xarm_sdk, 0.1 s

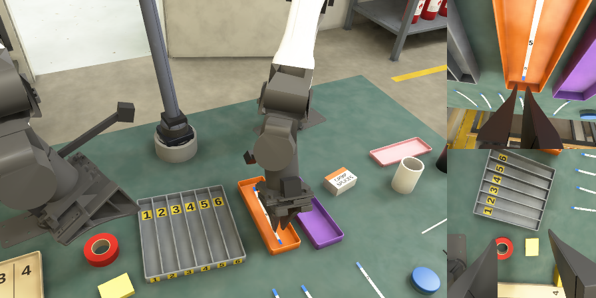R 226 -188 161, 13 39 -91, 96 19 21, 75. L 325 57 40, 48 -15 -86, 31 95 1, 13. Camera 636 -252 609, -64 39 -67, 51 86 1
right.set_servo_cartesian([226.0, -188.4, 160.9, 166.9, -20.3, 105.8])
right.set_gripper_position(850)
left.set_servo_cartesian([325.0, 57.2, 40.1, 179.6, 30.4, 161.8])
left.set_gripper_position(147)

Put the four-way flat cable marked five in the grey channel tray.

left.set_servo_cartesian([326.0, 56.8, 31.3, 179.8, 30.1, 165.1])
left.set_gripper_position(149)
